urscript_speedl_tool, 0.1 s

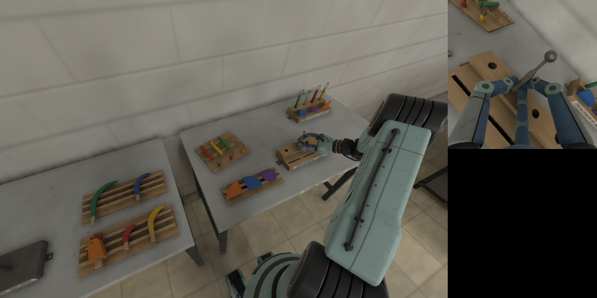R 378 639 584, -67 46 58, 64 -2 76, 6, tips 0 -16 147, 8 4 145, -7 4 146. Base. Camera 720, 0 76 64, 100 0 0

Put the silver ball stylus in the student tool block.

speedl(in_tool([0.000, 0.000, 0.000, 0.00, 0.00, 0.00]), a=5)
rq_move(255)
set_thumb([0.000, -0.022, 0.013])
set_index([0.018, 0.009, 0.017])
set_middle([-0.004, 0.028, 0.007])
set_base([0.000, 0.000, 0.00])
